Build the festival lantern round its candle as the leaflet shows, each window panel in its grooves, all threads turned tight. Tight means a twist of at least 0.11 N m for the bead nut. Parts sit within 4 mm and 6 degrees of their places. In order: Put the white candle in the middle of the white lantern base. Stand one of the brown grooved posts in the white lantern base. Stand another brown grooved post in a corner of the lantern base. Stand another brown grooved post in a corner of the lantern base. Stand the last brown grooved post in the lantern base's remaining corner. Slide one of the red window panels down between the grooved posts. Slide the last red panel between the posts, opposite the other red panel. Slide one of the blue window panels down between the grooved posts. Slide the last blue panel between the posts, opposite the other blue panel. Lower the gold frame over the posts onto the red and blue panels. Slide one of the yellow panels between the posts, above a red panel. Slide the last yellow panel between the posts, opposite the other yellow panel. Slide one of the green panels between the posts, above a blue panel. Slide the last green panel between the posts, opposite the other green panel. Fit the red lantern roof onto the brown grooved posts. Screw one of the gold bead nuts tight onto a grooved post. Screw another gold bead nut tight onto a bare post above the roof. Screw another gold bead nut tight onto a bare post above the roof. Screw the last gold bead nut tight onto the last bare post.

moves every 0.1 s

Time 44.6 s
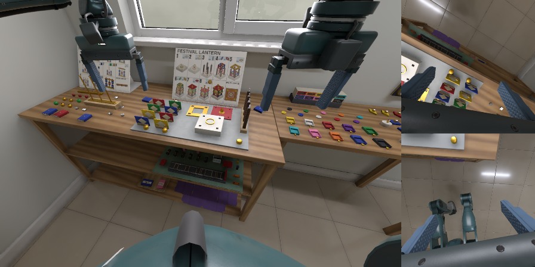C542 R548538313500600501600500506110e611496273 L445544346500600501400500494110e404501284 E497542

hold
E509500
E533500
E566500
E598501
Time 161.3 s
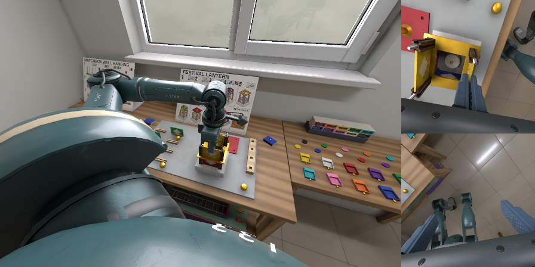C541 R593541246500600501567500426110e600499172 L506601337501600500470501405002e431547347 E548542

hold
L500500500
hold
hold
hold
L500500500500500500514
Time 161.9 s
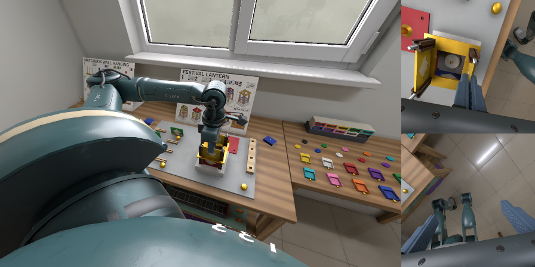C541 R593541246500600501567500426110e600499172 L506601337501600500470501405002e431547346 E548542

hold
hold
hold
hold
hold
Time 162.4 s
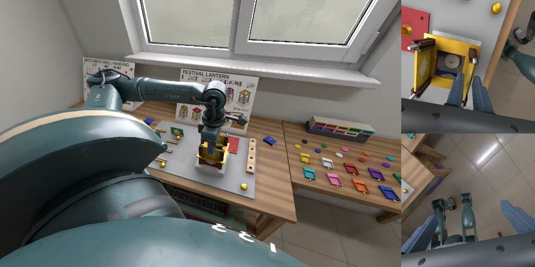C541 R593541246500600501567500426110e600499172 L506601337501600500470501405016e431547346 E548542

L500483500
L499467502
L496470506
L491483513
L482494525
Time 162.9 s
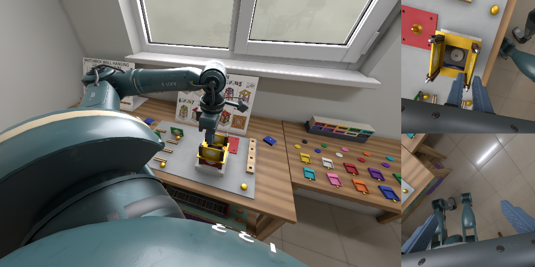C541 R593541246500600501567500426110e600499172 L504590340501600500470501405016e429544346 E548542

L473501536
L467509542
L465516546
L465524548
L465529548
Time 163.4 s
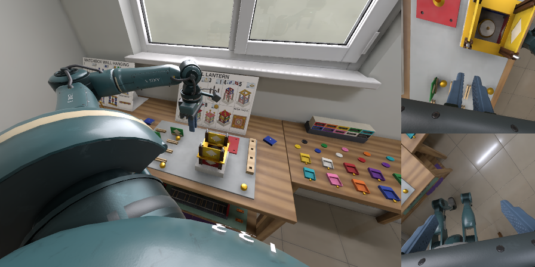C541 R593541246500600501567500426110e600499172 L487596363501600500470500405016e416542337 E548542

L465531547
L464532547
L467530545
L470527540
L479519529
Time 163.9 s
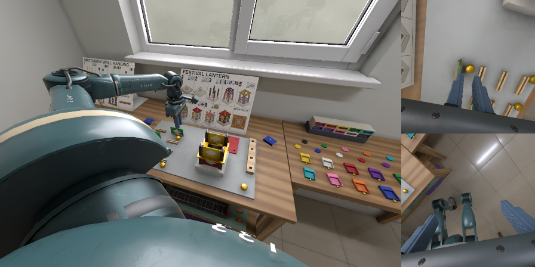C541 R593541246500600501567500426110e600499172 L467612388501600500470500405016e414543336 E548542

L488512517
L496506508
L499502502
hold
hold
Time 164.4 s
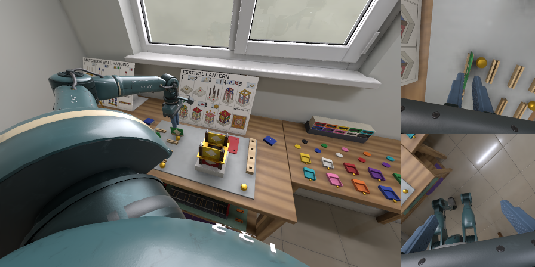C541 R593541246500600501567500426110e600499172 L464616392501600500469501405016e415544337 E548542

hold
hold
L500503500500501501500
L501508500
L501514500
L500518501
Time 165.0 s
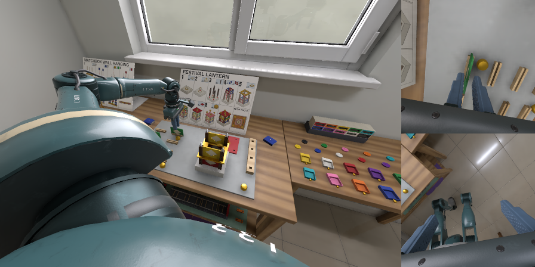C541 R593541246500600501567500426110e600499172 L464620392500600500469500405016e416545338 E548542

L500514500
L500508500500500500484
L500503500
L500502500
hold
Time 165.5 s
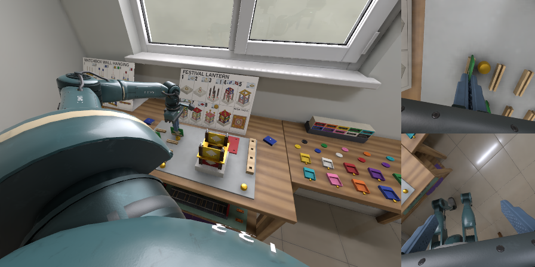C541 R593541246500600501567500426110e600499172 L464623393500600500469500405002e417545339 E548542

hold
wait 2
L500497500
L500491500
L500481500
L501474499500499500500
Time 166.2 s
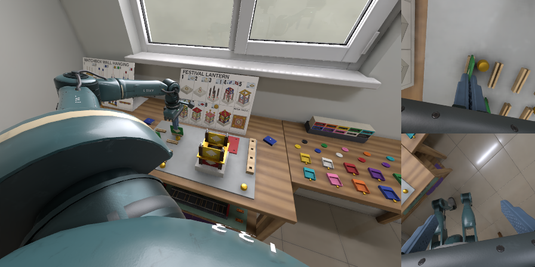C541 R593541246500600501567500426110e600499172 L464619392500600500469500405002e416545338 E548542

L505469496500496500500
L512467490500491500500
L522465481500481500500
L532465471499473500500
L538466465499468500500
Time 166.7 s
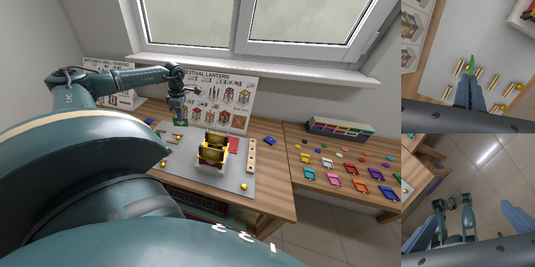C541 R593541246500600501567500426110e600499172 L474601384500600500495500400002e415543337 E548542

L541466463500465500500
Re500500500 L543466462500464500500e518499512
L543467462499464500500
L543468462499464500500
L543472461499464500500
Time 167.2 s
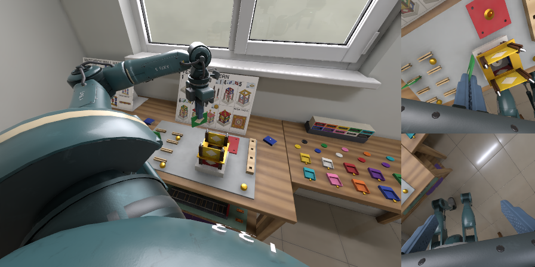C541 R593541246500600501567500426110e600499172 L495584366500600501553500415002e426542344 E548542

L542479461500464499500
L540488463500465499500
L534498469499470500500
L527507476499477500500
L516517486499486499500
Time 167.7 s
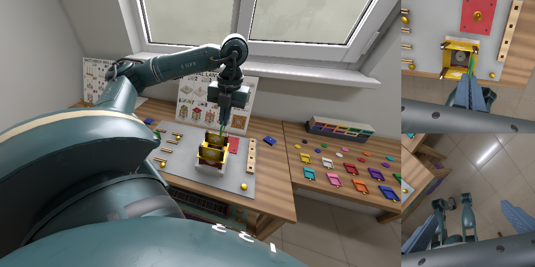C541 R593541246500600501567500426110e600499172 L516577346500600501592500461002e445543351 E548542

L506523494500494499500
L501516499
L500505500
hold
L500500500
hold
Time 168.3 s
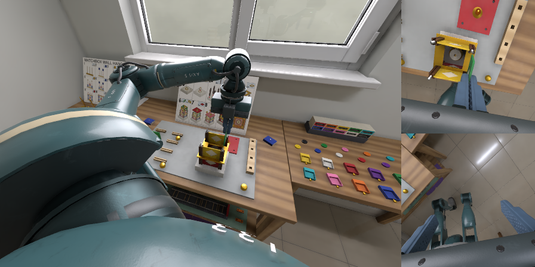C541 R593541246500600501567500426110e600499172 L519584344501600501595499469002e445545351 E548542

L500502500
L500505500
L500506500
L500505500
L500505499
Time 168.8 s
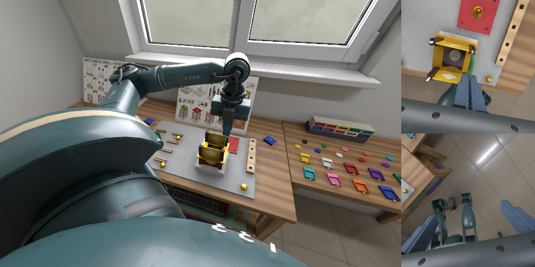C541 R593541246500600501567500426110e600499172 L519586344501600501595499469002e445545351 E548542

L500506499
L500506500
L500505500
L500505500
L500505500e498498500
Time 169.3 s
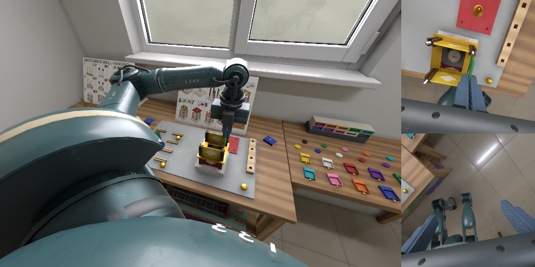C541 R593541246500600501567500426110e600499172 L519589344501600501595499469002e445546351 E548542

hold
L500500500
hold
hold
L500505500
L500511500
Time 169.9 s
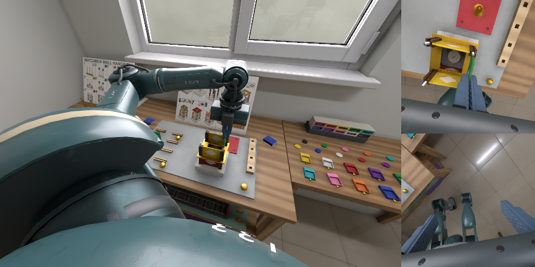C541 R593541246500600501567500426110e600499172 L519590344501600501595499469002e444546351 E548542

L500517500
L500522500
L500520500
L500515500
L500508500
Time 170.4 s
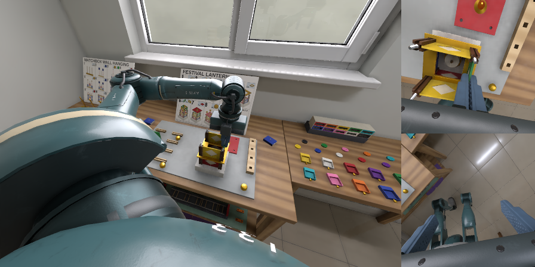C541 R593541246500600501567500426110e600499172 L519600344501600501595499469002e444549350 E548542

L500504500
hold
L500502500
hold
hold
L500500500
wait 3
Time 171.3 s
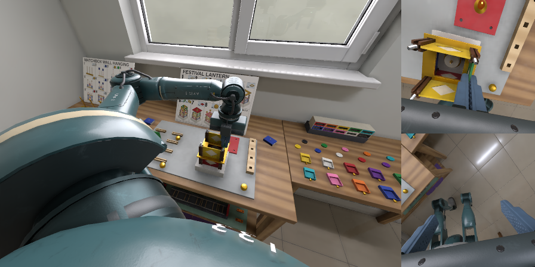C541 R593541246500600501567500426110e600499172 L519601344501600501595499469002e444549350 E548542

L500500500500500500514
hold
hold
hold
hold
hold
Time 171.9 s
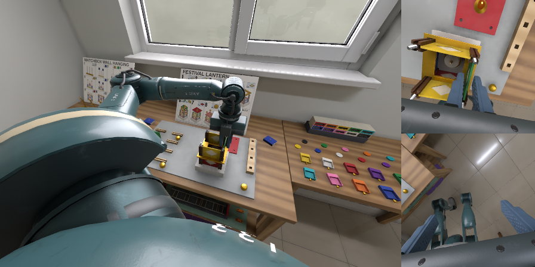C541 R593541246500600501567500426110e600499172 L519601344501600501595499469016e444549350 E548542

L500494500
L500487500
L499482501
L495481503500503500500
L484488508500509500500
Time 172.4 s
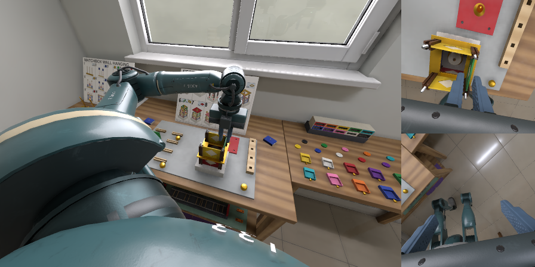C541 R593541246500600501567500426110e600499172 L517593345501600501594499465016e443547350 E548542

L471496514500515500500
L459501521500522500500
L450503526500527501500
L445508528500530501500
L445513528500531500500
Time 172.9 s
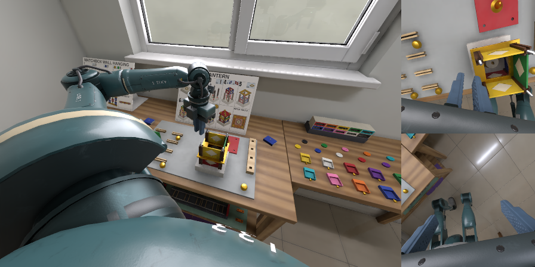C541 R593541246500600501567500426110e600499172 L492595357501600500568500427016e421544341 E548542

L445517528500531500500
L445519529500531500500
L445520529500531500500
L445520528501531500500e479495479
L446520528501531500500e485497483
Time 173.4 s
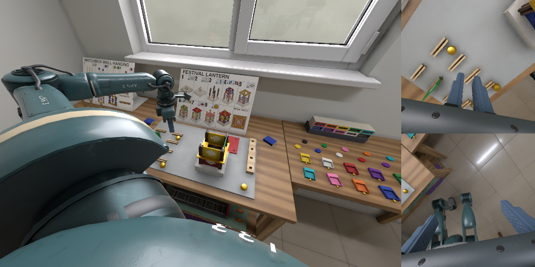C541 R593541246500600501567500426110e600499172 L464605371501600500522500403016e404539327 E548542

L447520528500531500500
L448520526500529501500
L454517524501526501500
L467512517501519500500
L480507510500512500500
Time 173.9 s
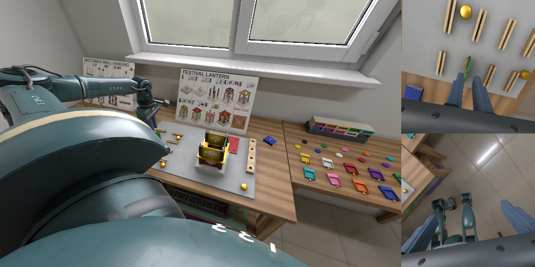C541 R593541246500600501567500426110e600499172 L437615385501600500472500404016e401537323 E548542

L491503505
L497501502
hold
hold
L501504500
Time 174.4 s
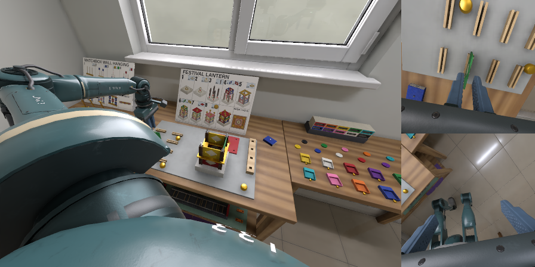C541 R593541246500600501567500426110e600499172 L436616386500600500469500405016e401537323 E548542

L501509500
L500514500500501500500
L500517500
L500514500
L500508500
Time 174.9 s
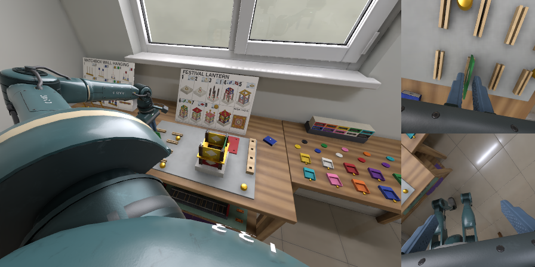C541 R593541246500600501567500426110e600499172 L436623386500600500469500405016e403538325 E548542

hold
hold
L500500500500500500484
hold
L500501500
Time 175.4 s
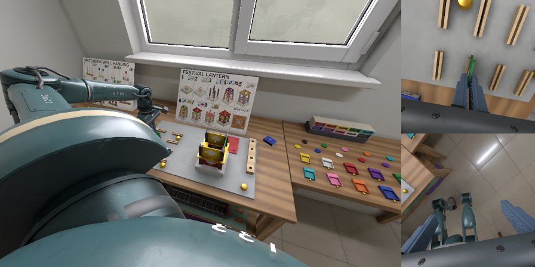C541 R593541246500600501567500426110e600499172 L436623386500600500469500405005e403538325 E548542

hold
hold
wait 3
L500497500
L500493500
L500485500
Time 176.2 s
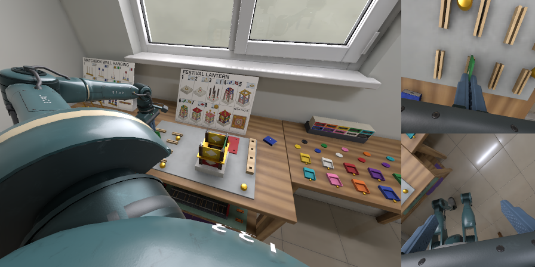C541 R593541246500600501567500426110e600499172 L436621386500600500468500405002e403538325 E548542

L501479500500499500500
L506475497500496500500
L512473493500491500500e495501494
L524472486500483500500
L534473481500476500500
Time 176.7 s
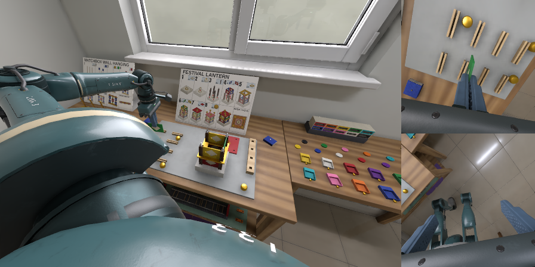C541 R593541246500600501567500426110e600499172 L442608382501600500483500401002e400537322 E548542

L541473476500471500500
L545473474499468500500
L546472474499466500500
L546473474500466500500
L546473474500467500500
